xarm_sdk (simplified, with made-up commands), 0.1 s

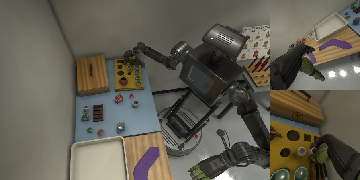R 189 -613 80, 0 0 -100, 54 -84 0, 22, tips 14 26 124, 24 62 125, 7 64 125, -10 42 56, -22 42 51. L 435 337 344, -1 1 -100, -96 29 1, 96, tips 15 12 123, 21 -106 124, 4 -106 125, -13 -107 122, -28 -104 102. Base. Camera 773 257 1236, -33 -43 -84, -80 60 0
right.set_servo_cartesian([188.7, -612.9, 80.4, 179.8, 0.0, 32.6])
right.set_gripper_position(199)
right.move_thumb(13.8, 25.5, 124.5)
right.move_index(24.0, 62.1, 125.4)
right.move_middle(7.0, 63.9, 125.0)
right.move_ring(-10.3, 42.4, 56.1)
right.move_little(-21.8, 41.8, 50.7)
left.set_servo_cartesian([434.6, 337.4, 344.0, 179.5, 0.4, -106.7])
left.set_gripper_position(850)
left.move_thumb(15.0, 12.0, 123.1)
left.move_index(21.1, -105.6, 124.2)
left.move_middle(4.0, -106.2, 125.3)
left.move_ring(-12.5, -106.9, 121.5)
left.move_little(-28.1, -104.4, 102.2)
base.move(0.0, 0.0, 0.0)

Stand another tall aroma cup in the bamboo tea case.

right.set_servo_cartesian([188.5, -612.5, 75.2, 179.7, 0.4, 32.6])
right.set_gripper_position(68)
right.move_thumb(15.8, 40.6, 120.6)
right.move_index(22.2, 52.5, 122.4)
right.move_middle(6.8, 58.6, 122.9)
right.move_ring(-10.1, 42.0, 56.1)
right.move_little(-21.4, 41.6, 50.8)
base.move(0.0, -0.1, 0.0)
